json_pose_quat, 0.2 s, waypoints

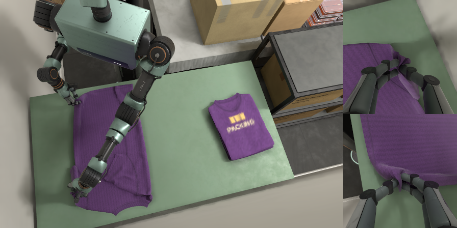R 244 -171 45, 6 37 -93, 88 41 22, 3, tips 0 -10 144, 12 10 145, -12 10 145. L 679 35 69, 34 -36 -87, -8 -93 35, 1, tips 0 9 144, 12 -10 146, -12 -9 145. Base. Camera 618 384 1364, -34 -3 -94, -30 95 8
{"right": {"position": [0.244, -0.171, 0.045], "rotation": [0.073, -0.514, -0.836, -0.178], "gripper": 0.003, "thumb": [0.000, -0.010, 0.144], "index": [0.012, 0.010, 0.145], "middle": [-0.012, 0.010, 0.145]}, "left": {"position": [0.679, 0.035, 0.069], "rotation": [0.183, 0.967, -0.010, 0.175], "gripper": 0.001, "thumb": [0.000, 0.009, 0.144], "index": [0.012, -0.010, 0.146], "middle": [-0.012, -0.009, 0.145]}, "base": [0.000, 0.000, 0.000]}

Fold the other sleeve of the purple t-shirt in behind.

{"right": {"position": [0.243, -0.170, 0.045], "rotation": [0.072, -0.514, -0.834, -0.188], "gripper": 0.000, "thumb": [0.000, -0.008, 0.143], "index": [0.012, 0.008, 0.144], "middle": [-0.012, 0.008, 0.145]}, "left": {"gripper": 0.000, "thumb": [0.000, 0.007, 0.143], "index": [0.012, -0.008, 0.145], "middle": [-0.012, -0.007, 0.145]}}
